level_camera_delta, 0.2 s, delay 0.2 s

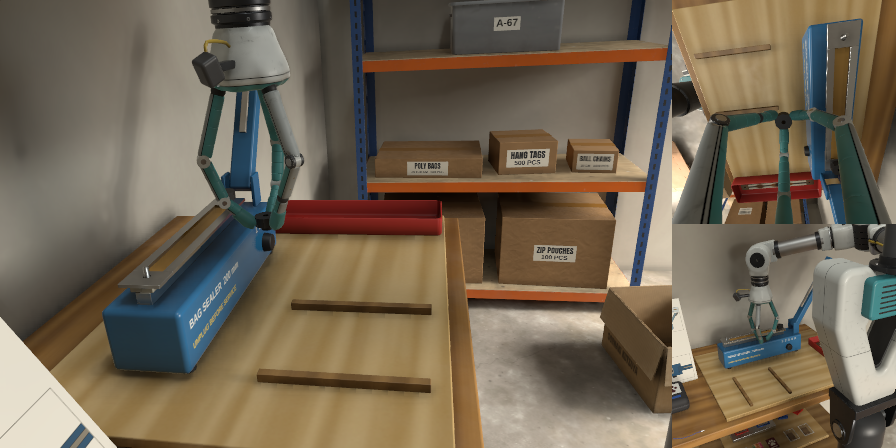R -92 210 571, 1 100 0, -69 0 72, 21, tips 0 -17 199, 13 8 199, -15 9 199. Base. Camera 349, -2 36 93, 100 6 0

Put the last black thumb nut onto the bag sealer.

R402488440499410500485t500512496i484491494m516489493 B500500500
